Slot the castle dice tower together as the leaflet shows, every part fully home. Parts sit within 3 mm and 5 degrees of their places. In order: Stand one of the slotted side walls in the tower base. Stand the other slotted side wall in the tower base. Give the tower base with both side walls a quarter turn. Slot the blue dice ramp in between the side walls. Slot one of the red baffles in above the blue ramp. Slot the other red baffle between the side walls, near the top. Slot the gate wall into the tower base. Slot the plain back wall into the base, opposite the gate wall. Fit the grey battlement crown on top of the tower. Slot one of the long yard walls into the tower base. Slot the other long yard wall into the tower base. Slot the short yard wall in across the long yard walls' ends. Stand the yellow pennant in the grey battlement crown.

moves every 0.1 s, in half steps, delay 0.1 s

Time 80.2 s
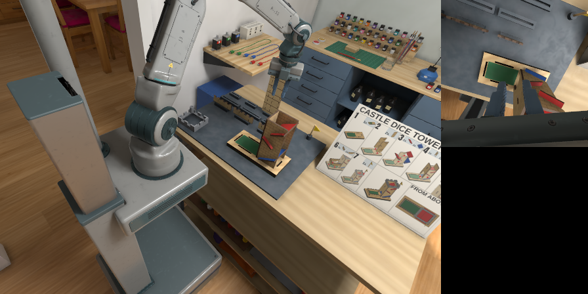C545 R570624452500600500597500474024e495529424

R523504586500426500500
R525506586500428500500
R523508586502428500500
R519510590502430500500
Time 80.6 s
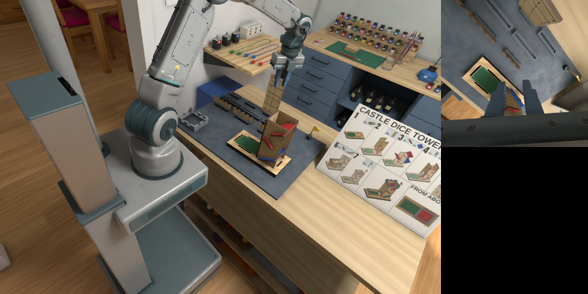C545 R575624470500600499597501525024e502536432

R520512592502432500500
R519510590500444500500
R519508585500460500500
R515508567500478498500
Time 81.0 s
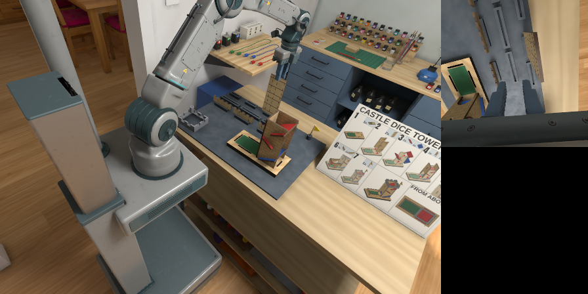C545 R579626488500600499575501566024e510546439

R511510545
R505510526
hold
hold
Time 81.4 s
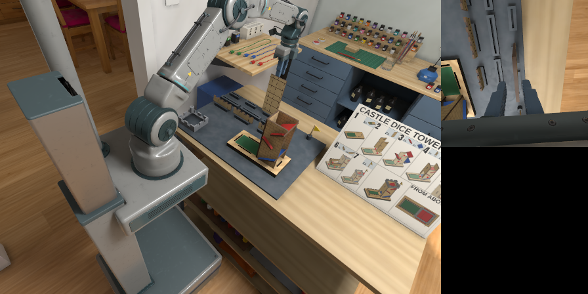C545 R581628499500600499568501573024e514554445

hold
hold
R502500500
R502506500502500502500
R502514500
